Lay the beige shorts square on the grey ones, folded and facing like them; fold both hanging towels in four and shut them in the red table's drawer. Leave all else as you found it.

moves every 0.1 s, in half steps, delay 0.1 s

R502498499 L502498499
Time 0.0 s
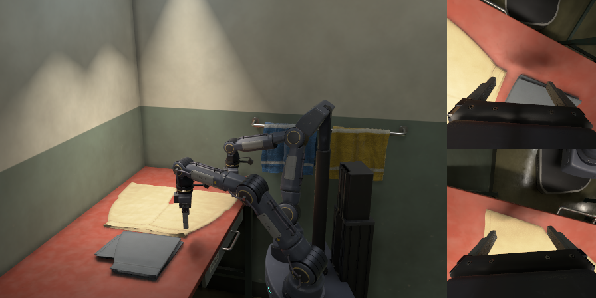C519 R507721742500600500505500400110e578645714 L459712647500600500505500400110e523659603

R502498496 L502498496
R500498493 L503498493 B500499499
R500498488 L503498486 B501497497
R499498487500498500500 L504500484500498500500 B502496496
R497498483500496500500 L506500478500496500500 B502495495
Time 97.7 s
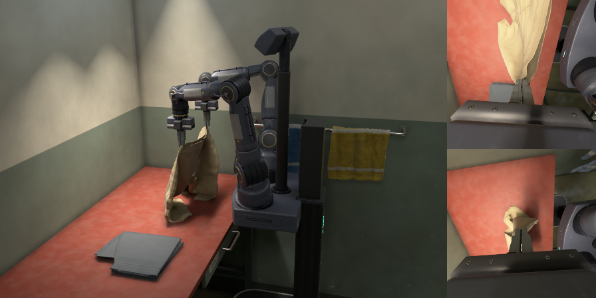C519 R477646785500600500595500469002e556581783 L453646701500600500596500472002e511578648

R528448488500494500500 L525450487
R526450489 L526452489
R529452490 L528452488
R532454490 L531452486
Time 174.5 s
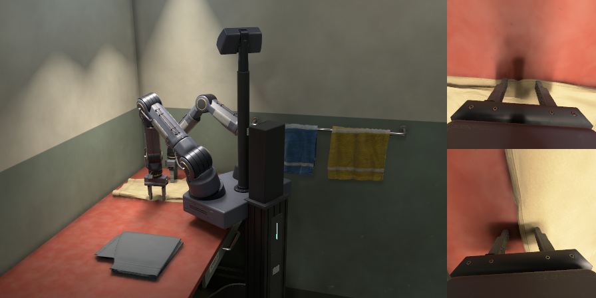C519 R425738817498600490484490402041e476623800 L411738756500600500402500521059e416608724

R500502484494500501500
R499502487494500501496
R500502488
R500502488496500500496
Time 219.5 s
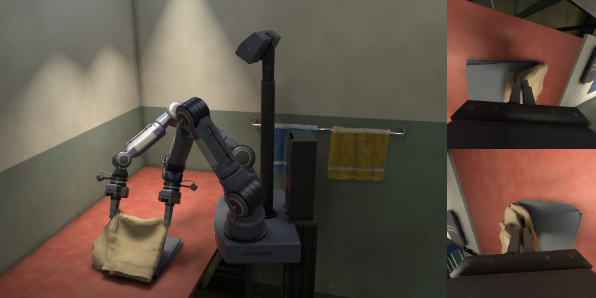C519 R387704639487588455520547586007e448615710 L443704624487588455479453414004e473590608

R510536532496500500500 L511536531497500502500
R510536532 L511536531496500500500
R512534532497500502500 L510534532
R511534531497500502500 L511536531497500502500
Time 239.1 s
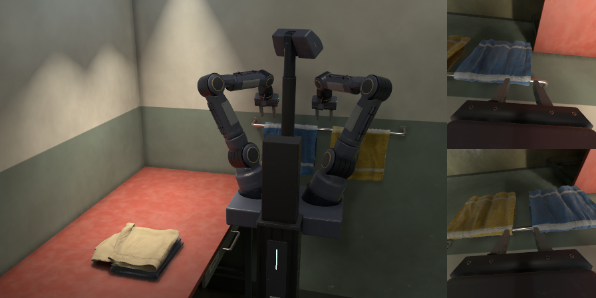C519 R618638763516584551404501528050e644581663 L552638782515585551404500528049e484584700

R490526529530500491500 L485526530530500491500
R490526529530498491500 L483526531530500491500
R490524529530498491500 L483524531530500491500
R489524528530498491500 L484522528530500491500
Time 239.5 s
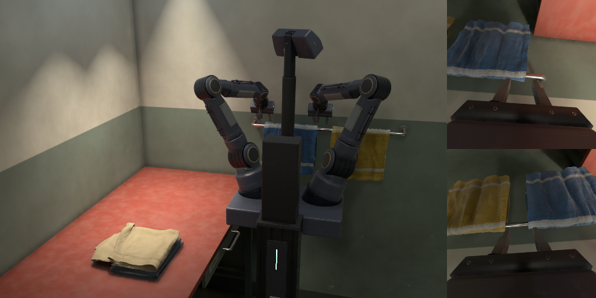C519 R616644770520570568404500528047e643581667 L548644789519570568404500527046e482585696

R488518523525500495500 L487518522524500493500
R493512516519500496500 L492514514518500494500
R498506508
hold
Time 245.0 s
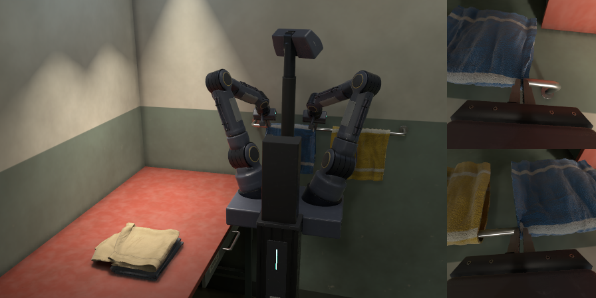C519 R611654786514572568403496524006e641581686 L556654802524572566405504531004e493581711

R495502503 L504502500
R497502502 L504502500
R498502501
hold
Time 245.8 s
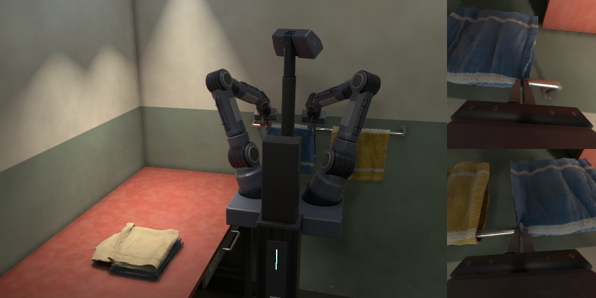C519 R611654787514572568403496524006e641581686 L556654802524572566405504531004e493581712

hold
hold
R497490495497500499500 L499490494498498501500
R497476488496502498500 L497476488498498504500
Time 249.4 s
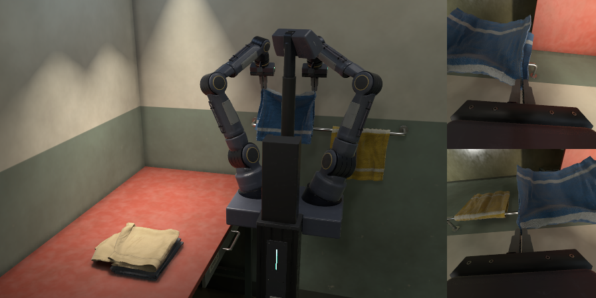C519 R605600759511591541404500528003e640580678 L547600776511591541404500527004e488582705

hold
hold
hold
hold
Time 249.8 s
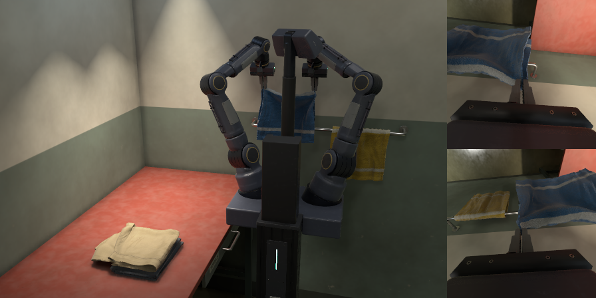C519 R605600759511591541404500528003e640580678 L547600776511591541404500527004e488582705

hold
hold
hold
hold
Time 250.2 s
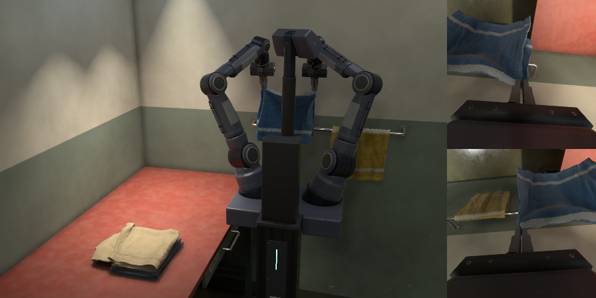C519 R605600759511591541404500528003e640580678 L547600776511591541404500527004e488582705

hold
hold
hold
hold
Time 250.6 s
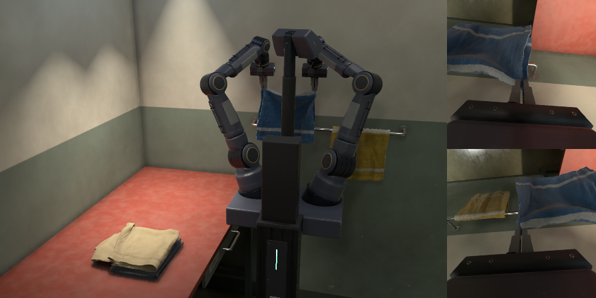C519 R605600759511591541404500528003e640580678 L547600776511591541404500527004e488582705

hold
hold
hold
hold
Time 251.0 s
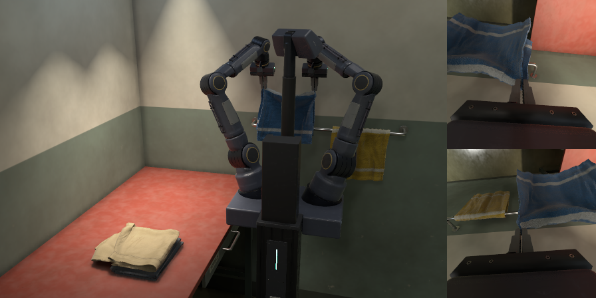C519 R605600759511591541404500527003e640580678 L547600776511591541404500527004e488582705

hold
hold
hold
hold
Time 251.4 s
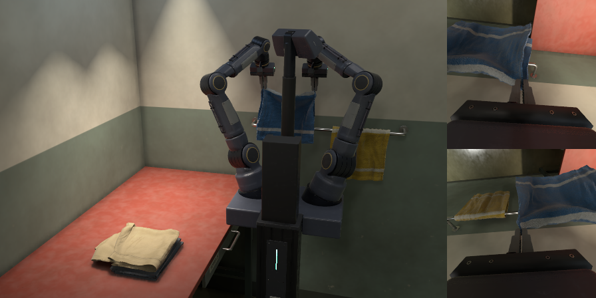C519 R605600759511591541404500528003e640580678 L547600776511591541404500527004e488582705

hold
hold
B500500501
B500501507
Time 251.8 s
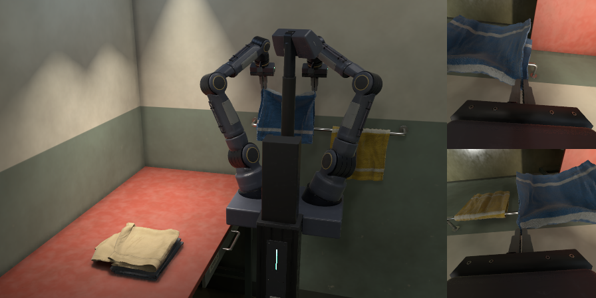C519 R605600759511591541404500527003e640580678 L547600776511591541404500527004e488582705

B501503518
B502505531
B502507542
B503509552
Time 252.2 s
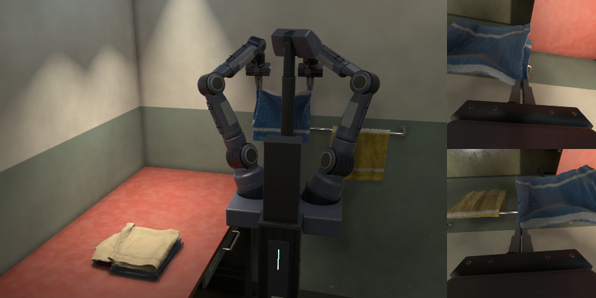C519 R596600763508591541402500519003e637580685 L536600775508591542402500519004e483582700

B503510559
B503511567
B503512573
B504512578
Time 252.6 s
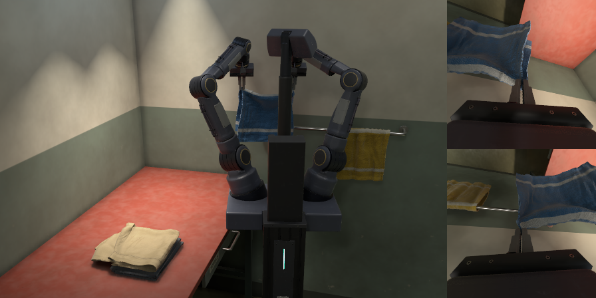C519 R573600770500591542400500500003e629580702 L513600770500591542400500500004e475582686

B504512579
B503513581
B503514579
B503512573
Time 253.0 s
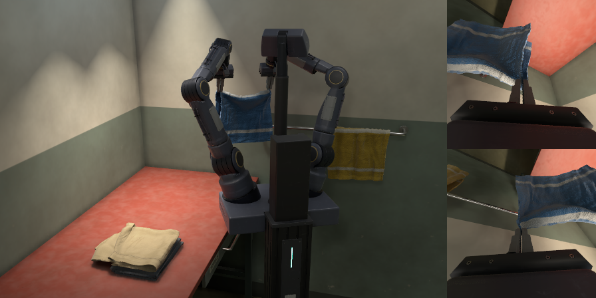C519 R545600772490591541403500477002e616580719 L486600758490591541403500476004e470582668

L502498496500500500495 B503511569
B503510565
B503509556
B503508546
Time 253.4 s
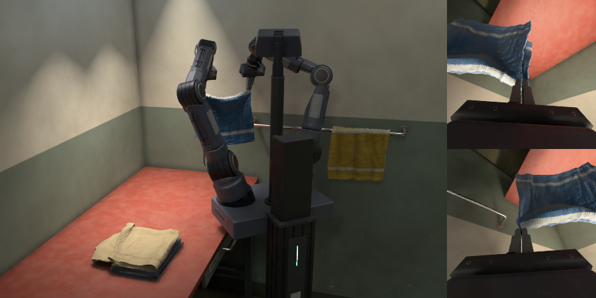C519 R522600769483591538409500459002e602580730 L468600745483591538409500459003e468582653

B502506535
B501504523
B500501511
hold
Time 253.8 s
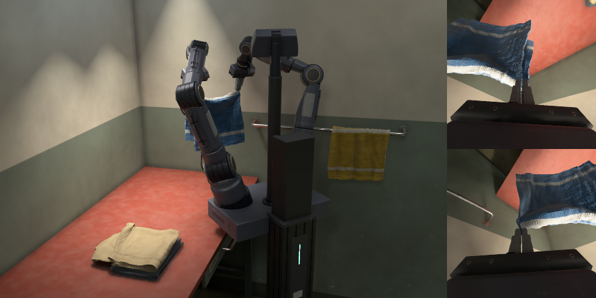C519 R513600767480591537412500452002e596580734 L461600738480591537412500452003e468582647

hold
hold
hold
hold
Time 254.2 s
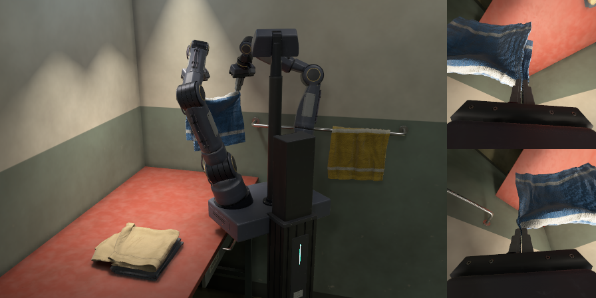C519 R514600767480591537412500452002e596580734 L461600738480591537412500452003e468582647

hold
R504508502500502500500 L500508507500502500500
R504520507499506498500 L496520521498506501500
R504532514497510499500 L491532536497510499500
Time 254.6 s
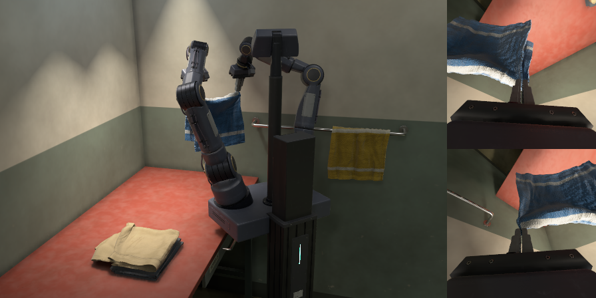C519 R514602768481591537411500454002e596580734 L461602740480591537411499454003e468582648

R504540519497514499500 L489540544497514499500
R506544522497516499500 L488544549497516499500
R507544519497516499500 L489544548497514499500
R507544519497514499500 L489544548497514499500
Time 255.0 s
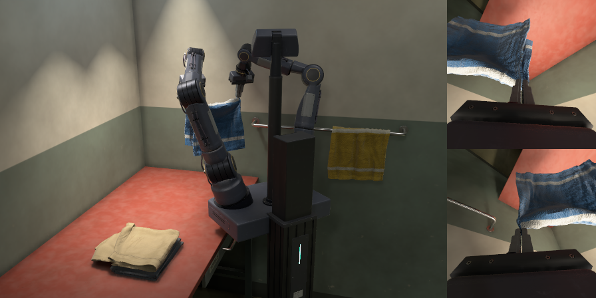C519 R515612773485592537407500464002e597580734 L458612751485592536407499464003e468581655

R505544520496514498500 L492544549497516499500
R505546520496516498500 L492544549497516499500
R504544519497516499500 L494544548497516499500
R506544518497516499500 L494544548497516499500
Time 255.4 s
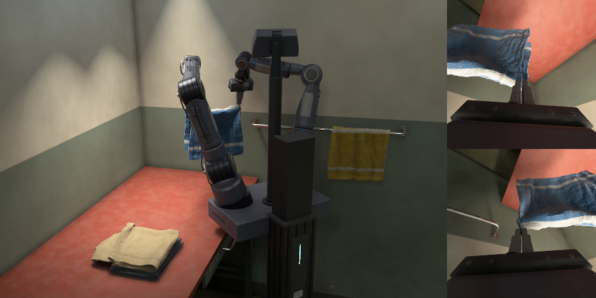C519 R516621777491593536403500475002e596580736 L456621762490593535403499475003e468580664

R504544519496516500500 L496542549499514498500
R504544519496516500500 L497544550497514499500
R504542519497514499500 L499542549497516499500
R504544519497514499500 L499542549497516499500
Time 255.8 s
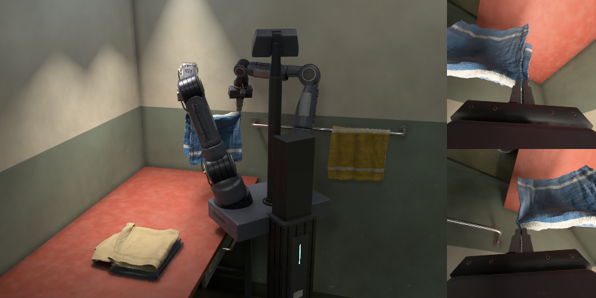C519 R516631782495594534401500485002e594580738 L455631773494594534401499485003e466581675

R502544520497516499500 L499544549497516499500
R501542518497516499500 L500544551497516499500
R503544517497516499500 L500544551498514501500
R502544520498514501500 L500542551498514501500
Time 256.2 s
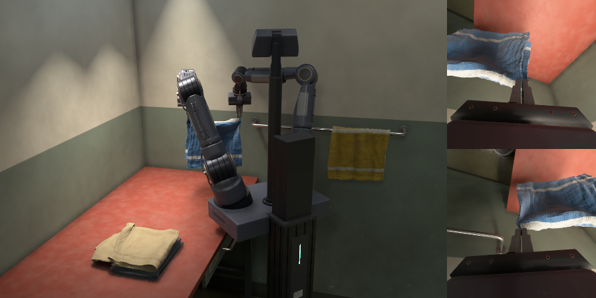C519 R516641786499595532400500497002e591581740 L454641784499595532400500496003e464584687

R504542519497514502500 L501542548498516501500
R504542519497516502500 L501544548497516499500
R501540518497516499500 L502542550497514499500
R501544518497514499500 L503542552498514501500
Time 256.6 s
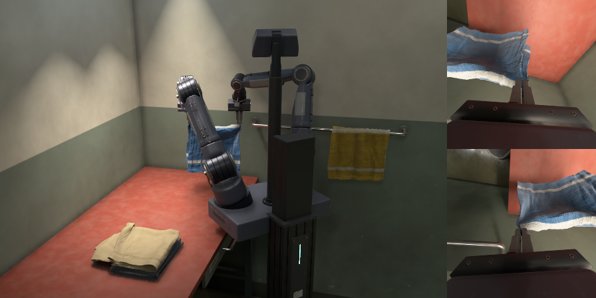C519 R517650790502595530400500508002e587582743 L454650795502595530400500507003e463590700

R501544518497514499500 L503544552498516501500
R503542517498516501500 L504542549498516501500
R501542518498516501500 L504542549498514501500
R501542518497514502500 L505542551498514501500
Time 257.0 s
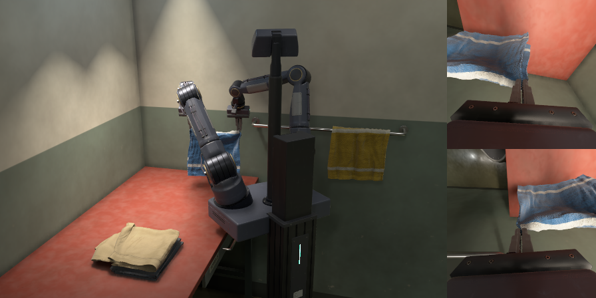C519 R517660795505596528402500519002e583583747 L455660806505596527402500518003e462598712

R501540518496514500500 L505540551497514499500
R501532513497512499500 L505532539498512501500
R501522509500510500500 L502524527498510501500
R501510502 L503510512
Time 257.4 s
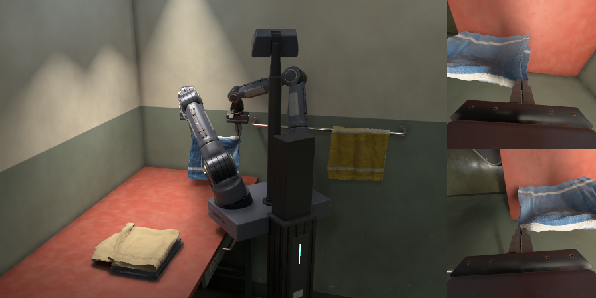C519 R517667798507597525404500527002e579585751 L456667815507597525404500527003e462607723

R502502499
hold
L501498497
hold
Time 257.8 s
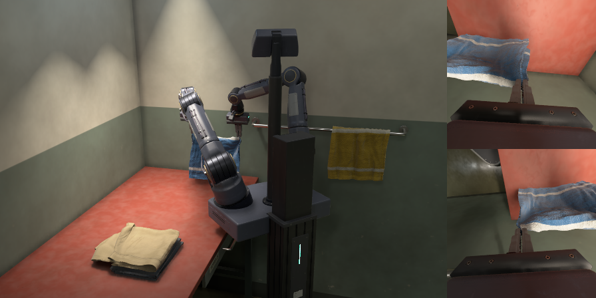C519 R517668798507597525404500528002e579585751 L456668816507597525404500527003e462607723

hold
hold
L500498496
hold
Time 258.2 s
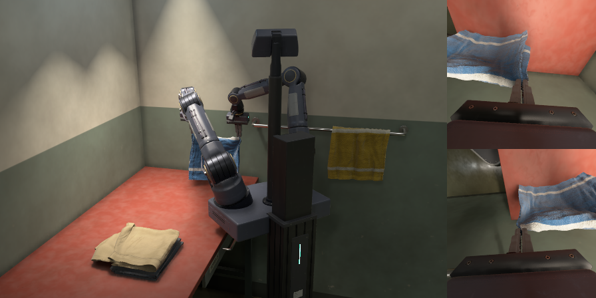C519 R517668798507597525404500528002e579585751 L456668816507597525404500527003e462607723

hold
hold
hold
hold
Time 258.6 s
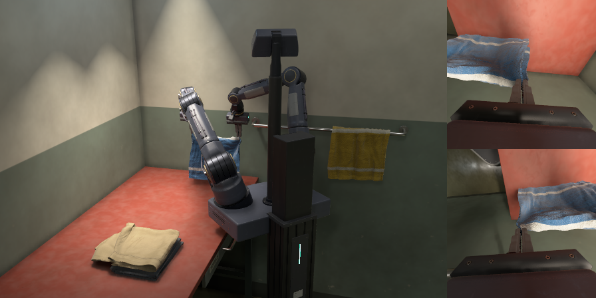C519 R517668798507597525404500528002e579585751 L456668816507597525404500527003e462607723

hold
hold
hold
hold
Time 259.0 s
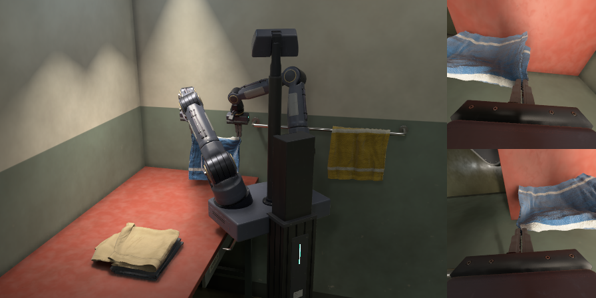C519 R517668798507597525404500528002e579585751 L456668816507597525404500527003e462607723

hold
hold
hold
hold
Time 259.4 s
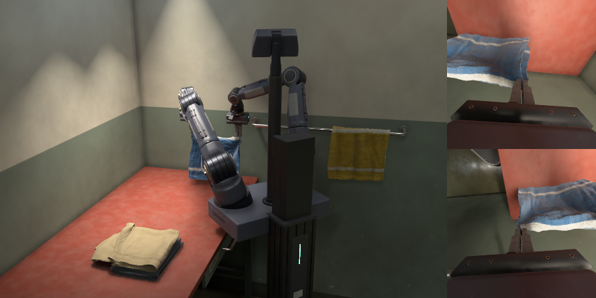C519 R517668798507597525404500528002e579585751 L456668816507597525404500527003e462607723

hold
hold
hold
hold
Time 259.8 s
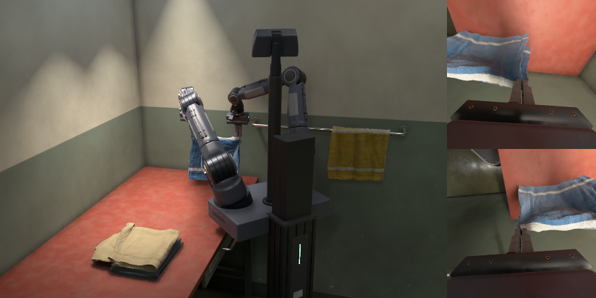C519 R517668798507597525404500528002e579585751 L456668816507597525404500527003e462607723

hold
hold
hold
hold
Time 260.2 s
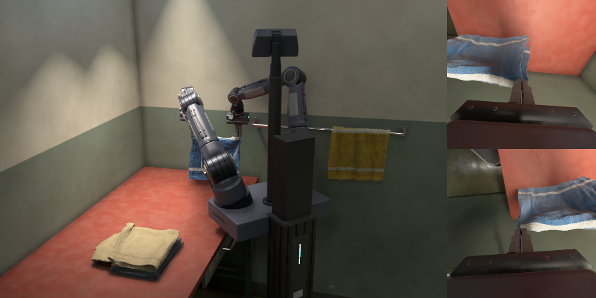C519 R517668798507597525404500528002e579585751 L456668816507597525404500527003e462607723

hold
hold
hold
hold
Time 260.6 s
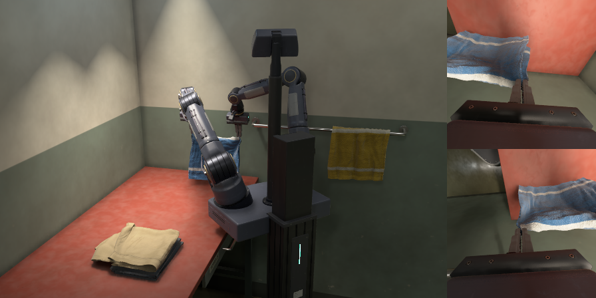C519 R517668798507597525404500528002e579585751 L456668816507597525404500527003e462607723

hold
hold
hold
hold
